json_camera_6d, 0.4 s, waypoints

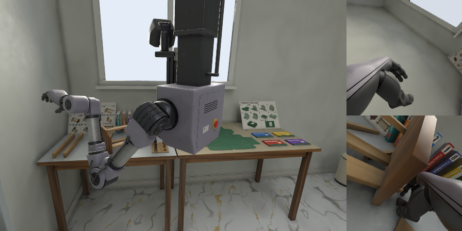R -206 211 1559, 0 95 30, -35 -28 89, 16, tips 15 24 124, 22 68 126, 5 43 74, -11 40 66, -27 38 59. L -569 -48 890, -71 46 53, 41 88 -22, 42, tips 15 -18 124, 23 -75 126, 5 -75 125, -13 -76 122, -34 -76 110. Base. Camera 1438, 2 -96 -28
{"right": {"position": [-0.206, 0.211, 1.559], "rotation": [-0.937, 0.103, -0.335, -0.350, -0.281, 0.894], "gripper": 0.016, "thumb": [0.015, 0.024, 0.124], "index": [0.022, 0.068, 0.126], "middle": [0.005, 0.043, 0.074], "ring": [-0.011, 0.040, 0.066], "little": [-0.027, 0.038, 0.059]}, "left": {"position": [-0.569, -0.048, 0.890], "rotation": [0.568, -0.061, 0.821, 0.412, 0.884, -0.220], "gripper": 0.042, "thumb": [0.015, -0.018, 0.124], "index": [0.023, -0.075, 0.126], "middle": [0.005, -0.075, 0.125], "ring": [-0.013, -0.076, 0.122], "little": [-0.034, -0.076, 0.110]}, "base": [0.000, 0.000, 0.000]}

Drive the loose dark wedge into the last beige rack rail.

{"right": {"position": [-0.205, 0.213, 1.559], "rotation": [-0.937, 0.104, -0.334, -0.350, -0.281, 0.894], "gripper": 0.000, "thumb": [0.015, 0.031, 0.124], "index": [0.022, 0.059, 0.126], "middle": [0.005, 0.043, 0.074], "ring": [-0.011, 0.040, 0.066], "little": [-0.027, 0.038, 0.059]}, "left": {"position": [-0.569, -0.048, 0.890], "rotation": [0.568, -0.060, 0.821, 0.412, 0.884, -0.220], "gripper": 0.042, "thumb": [0.015, -0.018, 0.124], "index": [0.023, -0.075, 0.126], "middle": [0.005, -0.075, 0.125], "ring": [-0.013, -0.075, 0.122], "little": [-0.034, -0.076, 0.110]}, "base": [0.000, 0.000, 0.000]}
